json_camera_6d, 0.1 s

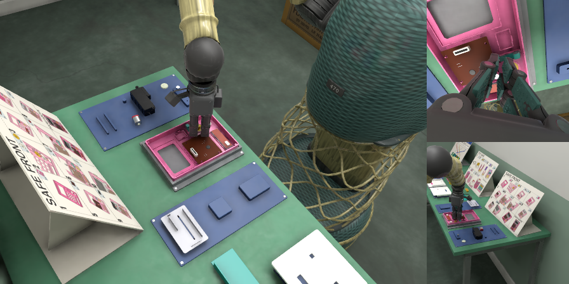R -37 -36 998, -7 62 78, -3 -78 62, 9. Camera 799, 8 -62 -78
{"arm": {"position": [-0.037, -0.036, 0.998], "rotation": [-0.997, -0.022, -0.072, -0.028, -0.783, 0.622], "gripper": 0.009}}

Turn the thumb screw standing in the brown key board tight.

{"arm": {"position": [-0.036, -0.035, 0.997], "rotation": [-0.979, 0.108, -0.174, -0.192, -0.777, 0.599], "gripper": 0.024}}
